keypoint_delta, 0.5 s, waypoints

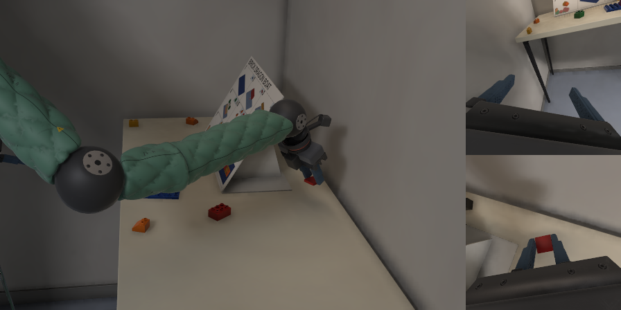R 222 614 1295, 40 85 33, 64 -1 -77, 31. L -623 699 1631, 84 37 40, 22 44 -87, 110. Base. Camera 1471, 1 40 92, 100 -3 0

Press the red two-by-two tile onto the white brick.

R406463459470500508473501541 L500500500500500500499500500 B500500500
